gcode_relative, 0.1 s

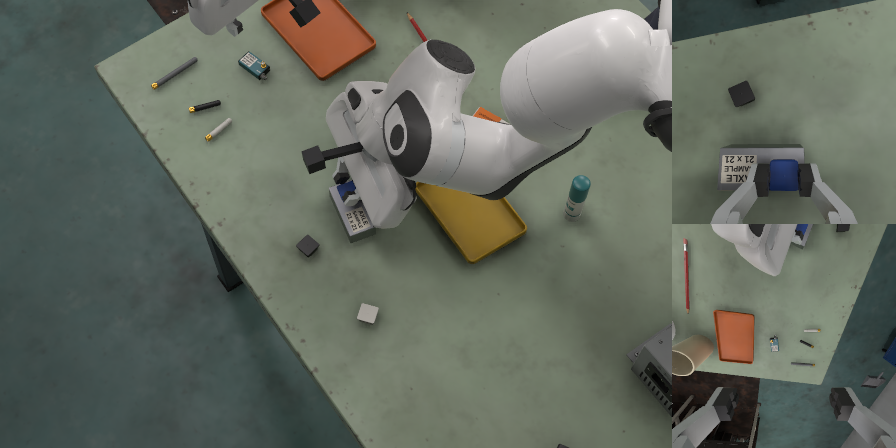R 450 -338 263, 1 1 -100, 100 2 1, 80. L 481 -151 48, 50 -20 -84, -37 -93 0, 24. Camera 957 442 1452, -27 -36 -89, -73 68 -5

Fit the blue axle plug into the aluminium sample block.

T2 G91 G1 X-0.2 Y0.2 Z-2.0 A0.0 B0.0 C0.0 S0.0
